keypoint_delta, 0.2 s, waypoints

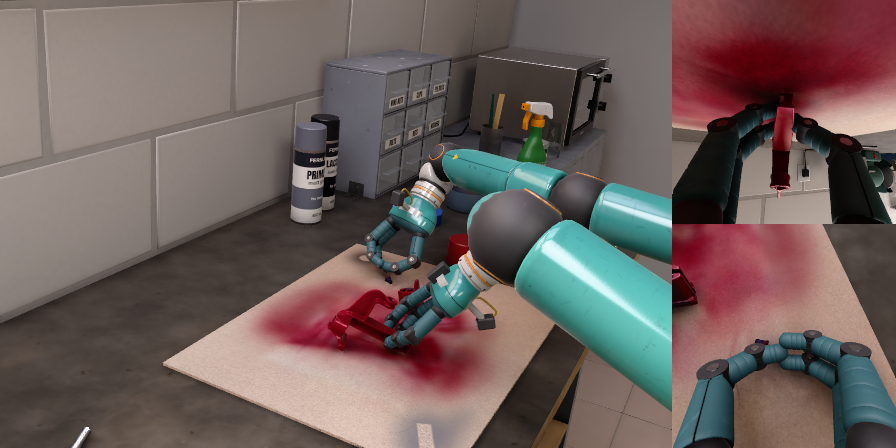R 120 539 1219, -47 77 -43, -72 -6 69, 0, tips 0 -5 129, 12 4 130, -12 3 129. L 122 530 962, -67 74 6, -9 0 -100, 3, tips 0 10 144, 12 -11 146, -12 -10 145. Camera 557, 3 35 94, 100 -7 0

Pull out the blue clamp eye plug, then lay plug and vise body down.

R500494500t500497500i500502500m500505502 L501500500499499504498499495t500488495i500515493m500512494
